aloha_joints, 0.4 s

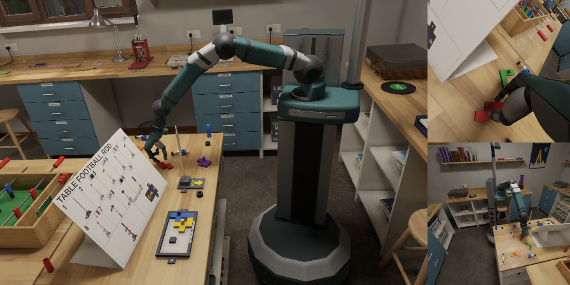R joints 67 62 73 27 0, 323 -578 851, -13 30 -94, 37 -87 -33, 11, tips 15 29 124, 15 65 125, 7 44 74. Torso joints 703. Base. Camera 1312 106 1608, -79 -34 -51, -34 93 -9
[1.169, 1.090, 1.267, 0.474, 0.002, 0.11, 0.015, 0.029, 0.124, 0.015, 0.065, 0.125, 0.007, 0.044, 0.074, 0.703, 0.000, 0.000, 0.000]

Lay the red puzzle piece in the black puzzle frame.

[1.170, 1.103, 1.262, 0.463, 0.001, 0.11, 0.015, 0.029, 0.124, 0.015, 0.065, 0.125, 0.007, 0.044, 0.074, 0.703, 0.000, 0.000, 0.000]
